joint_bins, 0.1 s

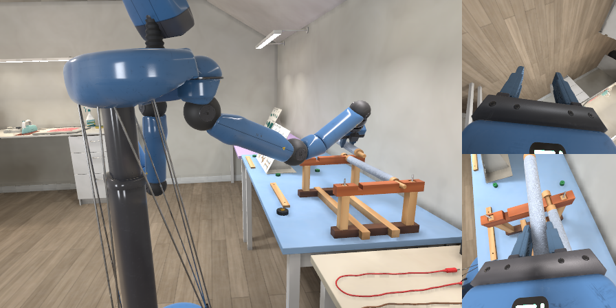R joints 13 58 63 38 -94 126, 783 -237 1102, 46 53 -71, 79 -61 6, 31. L joints 104 0 142 0 -110 -69, -10 582 970, -12 51 -85, -54 69 49, 60. Torso joints 630. Base. Camera -355 -1013 1371, 54 81 -23, 83 -56 -3

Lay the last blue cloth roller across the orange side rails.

128 128 127 128 128 128 1 128 128 128 128 128 128 162 128 126 128 127
